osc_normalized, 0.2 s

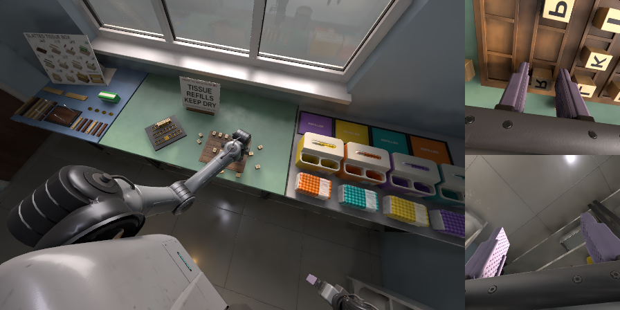R 280 -369 887, 0 0 -100, 0 100 0, 94. L 485 263 831, 1 0 -100, 87 49 0, 36. Base. Head 45 66. Camera 202 42 1653, 29 29 -91, 71 -71 0

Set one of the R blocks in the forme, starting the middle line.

[0.000, 0.000, 0.000, 0.000, 0.000, 0.000, -1.00, 0.000, 0.000, 0.000, 0.000, 0.000, 0.000, 1.00, 0.000, 0.000, 0.000, 0.000, 0.000]
